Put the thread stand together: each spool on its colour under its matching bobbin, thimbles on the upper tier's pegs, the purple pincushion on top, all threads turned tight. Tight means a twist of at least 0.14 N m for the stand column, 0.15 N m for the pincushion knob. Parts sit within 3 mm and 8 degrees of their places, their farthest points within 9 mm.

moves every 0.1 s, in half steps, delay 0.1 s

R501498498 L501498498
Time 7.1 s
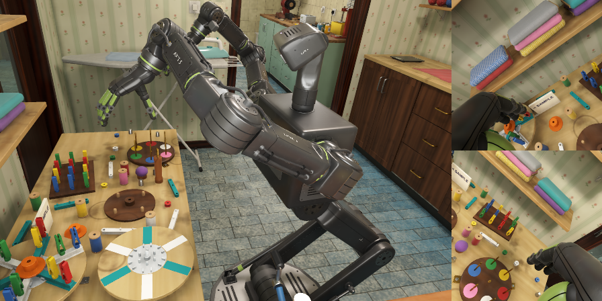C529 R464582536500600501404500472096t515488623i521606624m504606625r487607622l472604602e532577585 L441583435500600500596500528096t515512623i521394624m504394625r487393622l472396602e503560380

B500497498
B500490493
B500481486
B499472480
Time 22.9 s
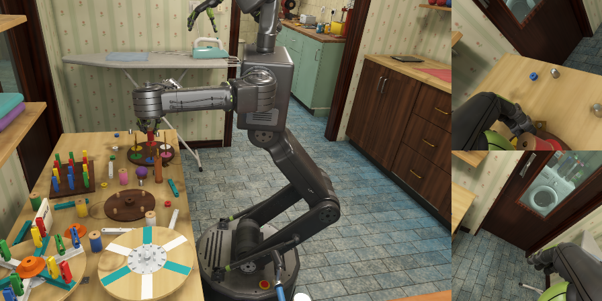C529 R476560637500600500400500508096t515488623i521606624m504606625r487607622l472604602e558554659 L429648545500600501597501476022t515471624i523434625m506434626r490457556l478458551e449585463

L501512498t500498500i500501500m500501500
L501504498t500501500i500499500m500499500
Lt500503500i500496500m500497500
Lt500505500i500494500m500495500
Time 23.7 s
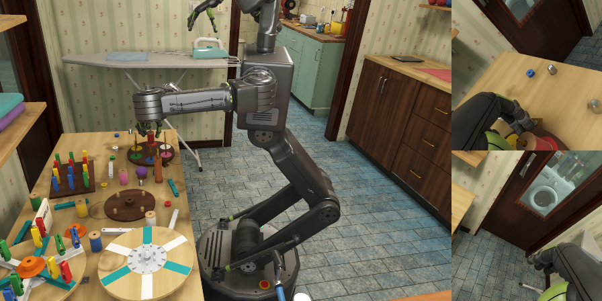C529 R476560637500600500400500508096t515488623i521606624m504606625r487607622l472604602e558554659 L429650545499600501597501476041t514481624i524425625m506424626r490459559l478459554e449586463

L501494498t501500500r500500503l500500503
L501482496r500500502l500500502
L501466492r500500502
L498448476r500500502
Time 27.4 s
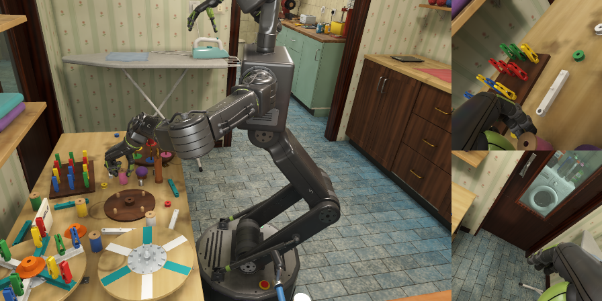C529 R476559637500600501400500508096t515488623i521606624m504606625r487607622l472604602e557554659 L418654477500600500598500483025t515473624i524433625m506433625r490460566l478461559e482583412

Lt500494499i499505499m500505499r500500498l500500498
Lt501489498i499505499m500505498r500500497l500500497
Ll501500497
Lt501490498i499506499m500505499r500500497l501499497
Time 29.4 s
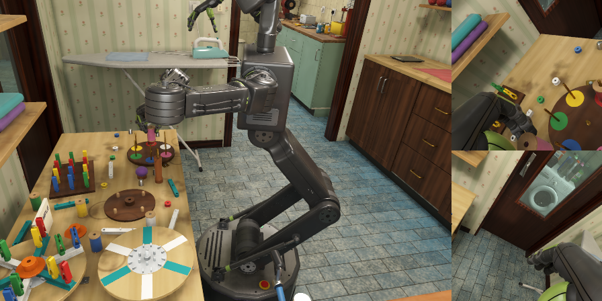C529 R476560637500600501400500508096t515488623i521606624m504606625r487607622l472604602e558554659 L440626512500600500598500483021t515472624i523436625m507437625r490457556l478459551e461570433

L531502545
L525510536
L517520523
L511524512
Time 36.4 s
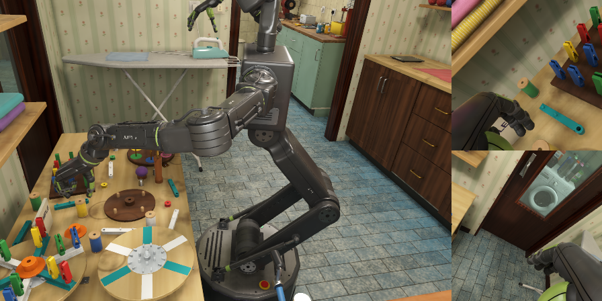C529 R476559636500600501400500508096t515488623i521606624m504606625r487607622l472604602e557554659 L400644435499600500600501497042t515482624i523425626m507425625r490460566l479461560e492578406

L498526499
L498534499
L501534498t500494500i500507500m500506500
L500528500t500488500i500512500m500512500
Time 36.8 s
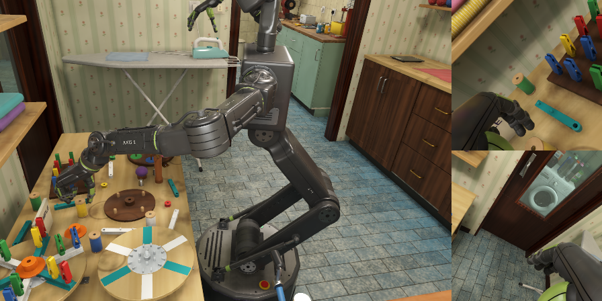C529 R476559636500600501400500508096t515488623i521606624m504606625r487607622l472604602e557554659 L399651435500600500600500497040t515481624i523426626m507426626r490460566l479461560e490579406

L500518500t500488500
L502508501t500496499i500503499m500502499
Lt500493498i500504498m499503498r500499498l500500498
L500500500t501489497i499505498m499504498r500500497
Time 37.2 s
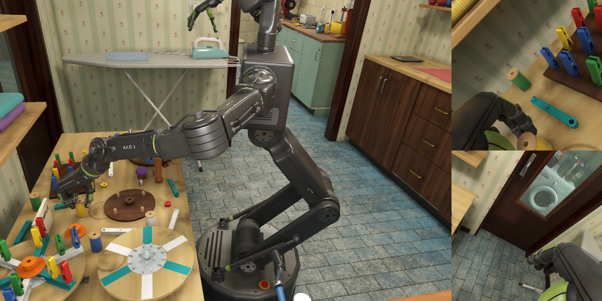C529 R476559636500600501400500508096t515488623i521606624m504606625r487607622l472604602e557554659 L399654435499600500600501497024t515473624i524434626m507434625r490460566l479461560e490580407

Lt501490498l501500497
Li499506499r500500497l501499497
Lt501491498r500500497
Li500507499m500504499r500500497l500500498
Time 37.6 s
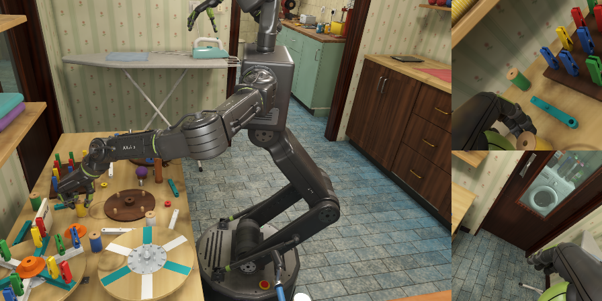C529 R476559636500600501400500508096t515488623i521606624m504606625r487607622l472604602e557554659 L399654435499600500600501497021t515471624i523435625m506436625r490460562l479460556e490580407

Lt501490498r500500497l500500498
L503496499
L502482501r500499497l500499498
L500464506
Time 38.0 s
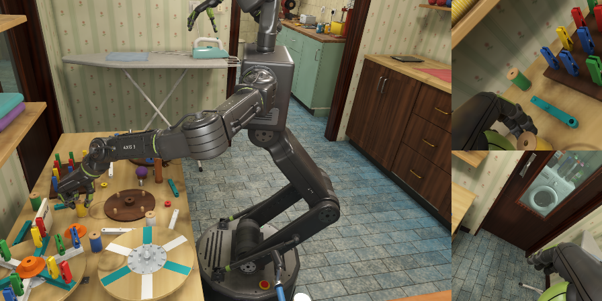C529 R476559636500600501400500508096t515488623i521606624m504606625r487607622l472604602e557554659 L399653435499600500600501498021t515471624i524435626m506436625r490460559l479460553e490580407

L503442522
L508430539i498507498r499499499l500499498
L514436564e494478504
L517452586500502500500e484478509
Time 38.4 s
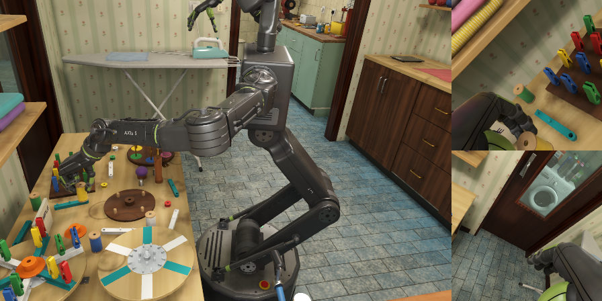C529 R476559636500600501400500508096t515488623i521606624m504606625r487607622l472604602e557554659 L401639443499600500600501497021t515471624i524435626m506436625r490459557l478459551e491576406

L516466599500504500500r500499499
L518478601501504498500
L517480603501504498500
L519484602
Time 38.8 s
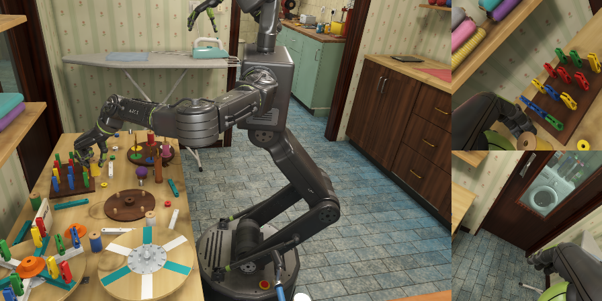C529 R476559637500600501400500508096t515488623i521606624m504606625r487607622l472604602e557554659 L404634466500600500600500495021t515471624i523435626m506436625r490458556l478459551e483574411

L519482602500502500500e448482541
L519482602500504500500
L519482602
L519482602501502498500
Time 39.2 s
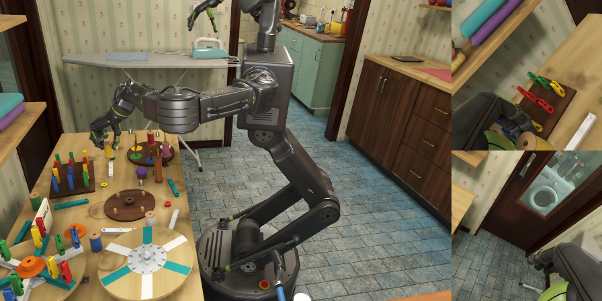C529 R476559637500600501400500508096t515488623i521606624m504606625r487607622l472604602e557554659 L408630486499600500600501493021t515471624i523435626m506436625r490458556l478459551e474571418

L518482601500504500500e447482562
L518482601
L520482600500504500500
L519482598
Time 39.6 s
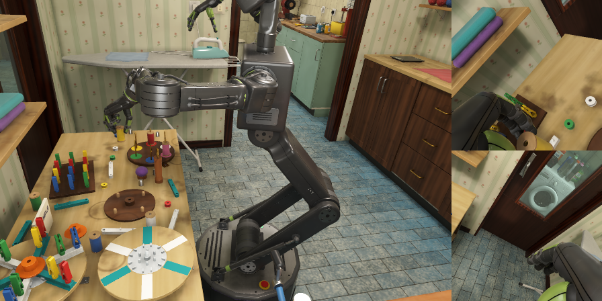C529 R476560637500600501400500508096t515488623i521606624m504606625r487607622l472604602e557554659 L412627509499600500600500491021t515471624i523435626m506436625r490458556l478459551e462568432

L515488584502502501500e466490568
L514494569502504501500e474490561
L513502555
L511510546
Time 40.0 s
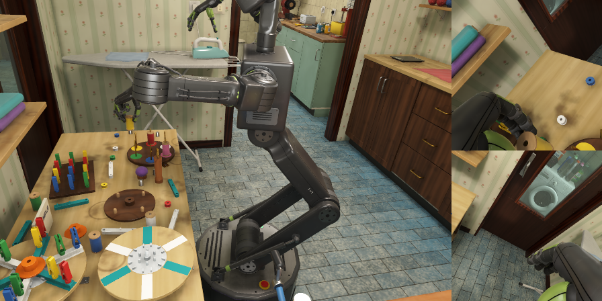C529 R476560637500600501400500508096t515488623i521606624m504606625r487607622l472604602e557554659 L415625529500600500599500488021t515471624i523435626m506436625r490458556l478459551e453566450

L506520532
L504526518
L502518505
hold
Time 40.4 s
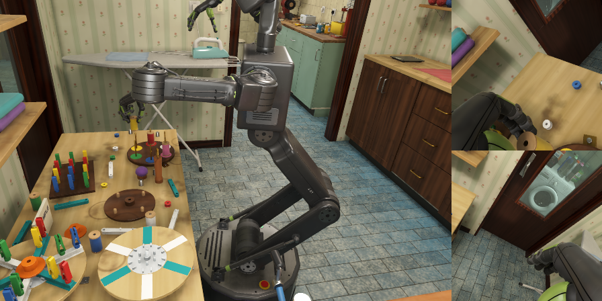C529 R476560637500600500400500508096t515488623i521606624m504606625r487607622l472604602e557554659 L416630534500600500599500488021t515471624i523435626m506436625r490458556l478459551e451569455

hold
L503498499
hold
L504504499
L507512498503500499500
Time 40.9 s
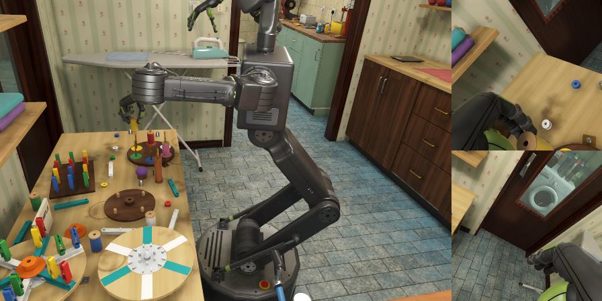C529 R476560637500600500400500508096t515488623i521606624m504606625r487607622l472604602e557554659 L416630534499600500599501488021t515471624i523435626m506436625r490458556l478459551e451569455

L505516498
L503520497
L501534498e497512508
L503548499
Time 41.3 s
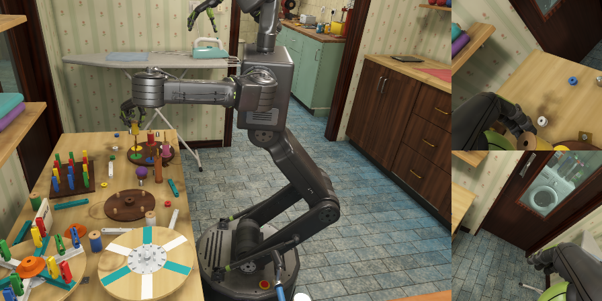C529 R476560637500600500400500508096t515488623i521606624m504606625r487607622l472604602e557554659 L417635534500600501599500488021t515471624i523435626m506436625r490458556l478459551e451572455

L501554498
L501554498
L503542499
L503526499t500493498i499505499r500499500
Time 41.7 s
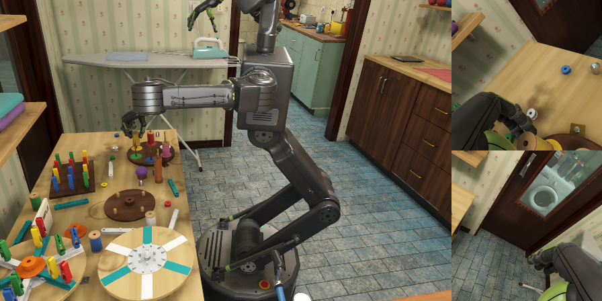C529 R476560637500600500400500508096t515488623i521606624m504606625r487607622l472604602e558554659 L417647534500600501599500488021t515471624i523435626m506436625r490458556l478459551e450578456

L503512499t500498500i500502500m500501500
L501504498t500501500i500499500m500499500r500501500
Lt500503500i500497500m500497500r500501500
Lt501505500i500495500m500495500
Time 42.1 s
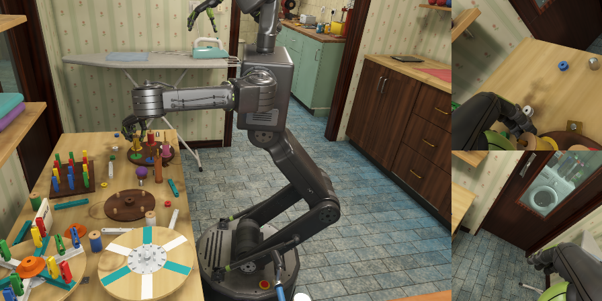C529 R476560637500600500400500508096t515488623i521606624m504606625r487607622l472604602e557554659 L417650534500600501599500488024t515473624i523434626m506435625r490458556l478459551e450581456

Lt501510500i500490500m500489500r500501504l500500503
L501498498t500508500i500492499m500491500l500501503
Lt500505500r500501507l501502506
Lt500501500i500499500l500501504
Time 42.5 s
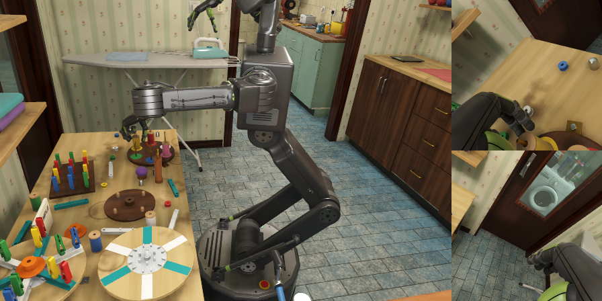C529 R476560637500600500400500508096t515488623i521606624m504606625r487607622l472604602e557554659 L417650534500600501599500488042t515482624i523425625m506425625r490459561l478460554e450581457

Lr500500504l500500503
Lm501500500r500500502l500500502
L501498496r500500502
hold
L501498496l500500501
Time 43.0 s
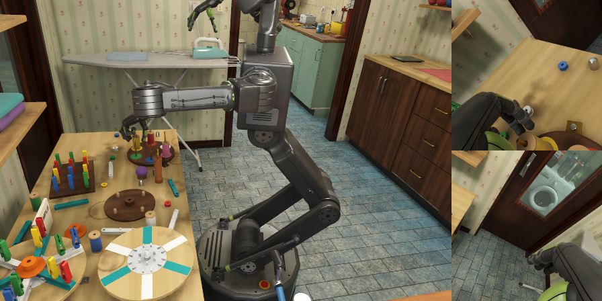C529 R476560637500600500400500508096t515488623i521606624m504606625r487607622l472604602e557554659 L417650534500600501599500488043t515482624i523425626m507424625r490460565l478461558e450581456

hold
hold
L501482496l501500501
L502464494
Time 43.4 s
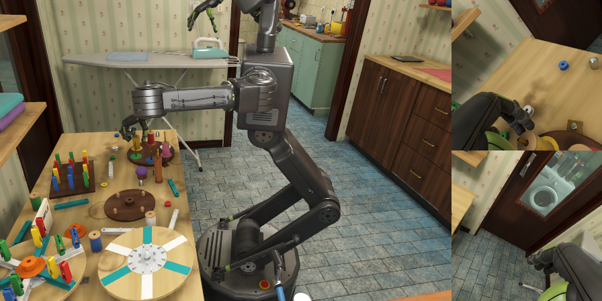C529 R476560637500600500400500508096t515488623i521606624m504606625r487607622l472604602e558554659 L417648533500600501599500488043t515482624i523425626m507424625r490460566l478461559e450580456

L507442487e504462489
L510430476e510450472
L515432450500498500500
L526446426500496500500
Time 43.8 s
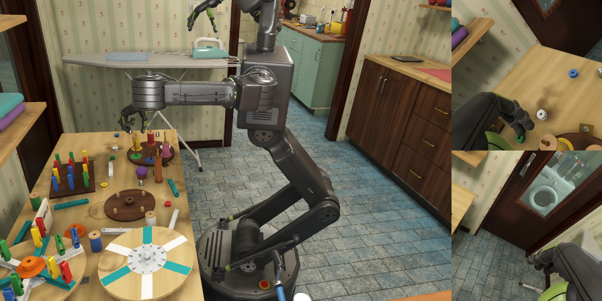C529 R476560637500600500400500508096t515488623i521606624m504606625r487607622l472604602e557554659 L418637529500600501599500488043t515482624i523425626m507424625r490460566l479461560e451573452

L531466411500496500500
L531484405500496500500
L530494402498496499500e555496415
L530496402498496499500e563498418
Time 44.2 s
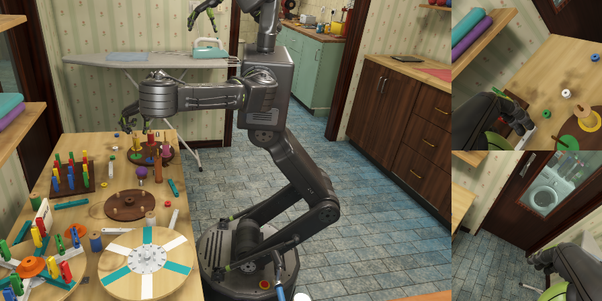C529 R476559637500600500400500508096t515488623i521606624m504606625r487607622l472604602e557554659 L424631510499600501600501492043t515482624i523425626m507424625r490460566l479461560e460570434

L531498405500496500500e574502416
L532500403501496498500
L532498403499496497500
L532496403498496499500
